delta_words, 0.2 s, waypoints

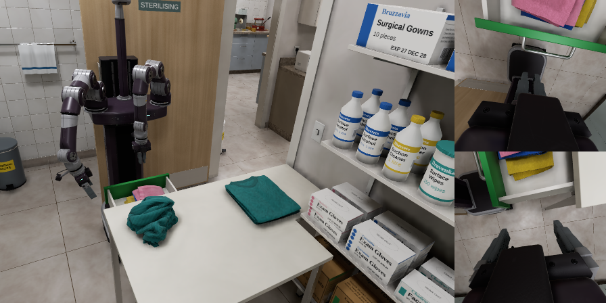R -571 974 1248, 29 94 18, 51 1 -86, 94. L -394 970 1550, 0 100 1, -86 1 -51, 12. Base. Camera 1815, 5 48 87, 99 -10 0

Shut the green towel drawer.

R right 0 tipaway 0 L left 14 down 38 away 9 tipaway 0 B500500500
